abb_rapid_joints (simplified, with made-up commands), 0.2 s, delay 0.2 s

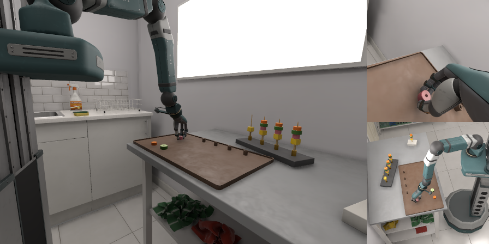R joints -32 67 103 -27 0, 508 300 26, 0 0 -100, 85 53 0, 18, tips 15 29 124, 24 62 126, 7 63 125. Torso joints 845. Base. Camera 185 -549 257, 37 92 -16, 93 -37 2
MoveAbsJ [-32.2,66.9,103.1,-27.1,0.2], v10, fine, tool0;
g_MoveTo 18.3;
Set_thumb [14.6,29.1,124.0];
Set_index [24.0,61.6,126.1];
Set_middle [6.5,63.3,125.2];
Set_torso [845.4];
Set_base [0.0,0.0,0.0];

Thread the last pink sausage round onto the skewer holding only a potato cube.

MoveAbsJ [-29.0,62.3,103.1,-22.5,-0.1], v200, fine, tool0;
g_MoveTo 3.7;
Set_thumb [15.7,34.0,123.0];
Set_index [23.0,56.6,124.1];
Set_middle [6.5,61.9,124.7];
